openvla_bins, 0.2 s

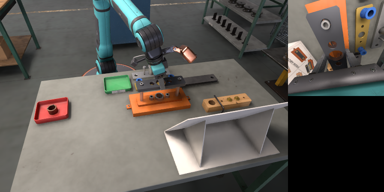R 74 -61 841, 24 66 71, -21 -68 71, 58. Camera 668, 1 -73 -69

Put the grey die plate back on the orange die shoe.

128 145 144 128 128 128 111
